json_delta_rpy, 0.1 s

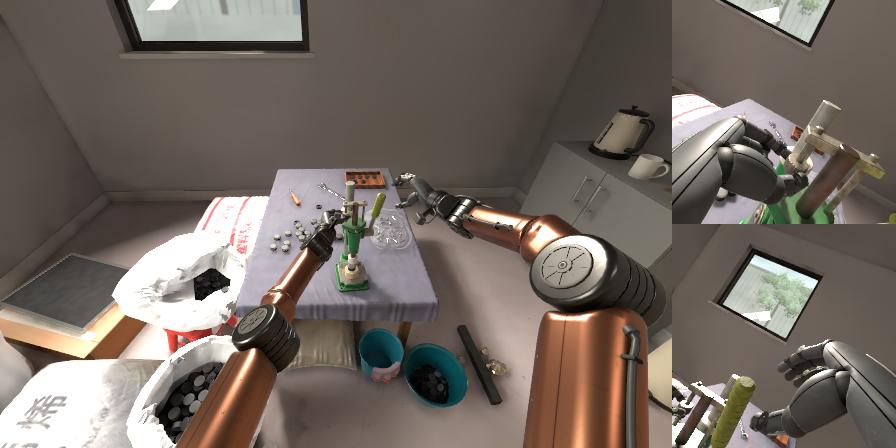R 733 -188 463, 55 53 -64, 72 9 69, 50, tips 12 8 105, 18 71 105, 3 71 105, -10 72 102. L 824 -47 328, 58 -78 -23, -80 -60 1, 9, tips 13 -24 105, 13 -55 105, 6 -37 55, -8 -35 49. Camera 66 -1 881, 79 -2 -61, -2 -100 0

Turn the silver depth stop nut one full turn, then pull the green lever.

{"right": {"position": {"x": 0.0, "y": 0.4, "z": 0.0}}, "left": {"position": {"x": -0.9, "y": -2.2, "z": -1.5}, "rotation": {"roll": 0.0, "pitch": 0.3, "yaw": 0.3}, "grip": 0.10, "thumb": {"thumb_x": -0.2, "thumb_y": 3.1, "thumb_z": 0.3}, "index": {"index_x": -0.4, "index_y": -1.7, "index_z": -0.5}, "middle": {"middle_x": 0.0, "middle_y": 1.0, "middle_z": -0.8}, "ring": {"ring_x": 0.0, "ring_y": 1.0, "ring_z": 0.4}}}
